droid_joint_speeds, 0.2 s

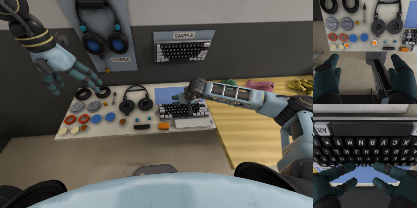R joints 68 55 -85 116 -126 74 155, 485 -189 42, 36 1 -93, -1 100 0, 31, tips 18 -24 110, 19 23 110, -19 24 110, -19 -23 110. L joints 122 61 -95 114 -67 104 -35, 396 239 302, 0 0 -100, 0 -100 0, 112, tips 19 66 131, 19 -66 131, -19 -66 131, -19 66 131. Torso joints 719. Camera 125 -6 559, 57 -4 -82, -8 -100 0

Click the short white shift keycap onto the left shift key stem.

[-0.01, 0.32, 0.14, -0.48, 0.34, -0.35, -0.78, 0.70, 0.000, 0.000, 0.000, 0.000, 0.000, 0.000, 0.000, 0.000, 0.000, 0.000, 0.000, 0.000, 0.00, 0.00, 0.00, 0.00, 0.00, 0.00, 0.00, 0.00, 0.000, 0.000, 0.000, 0.000, 0.000, 0.000, 0.000, 0.000, 0.000, 0.000, 0.000, 0.000, 0.000]
